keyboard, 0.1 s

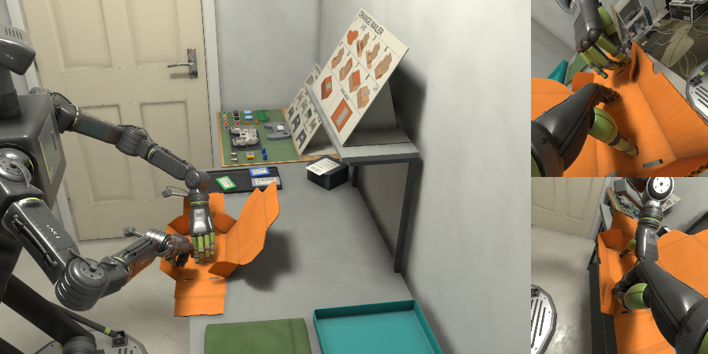R -289 1041 1233, -11 98 16, 40 -11 91, 0, tips 13 46 122, 21 50 125, 3 49 125, -13 51 122, -27 86 110. L -227 1077 1337, 2 100 -3, -12 3 99, 96, tips 16 14 122, 21 -103 125, 5 -102 123, -12 -105 122, -28 -103 103. Base. Camera 1850, -1 52 86, 100 1 0

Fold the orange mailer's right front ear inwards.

R> w1
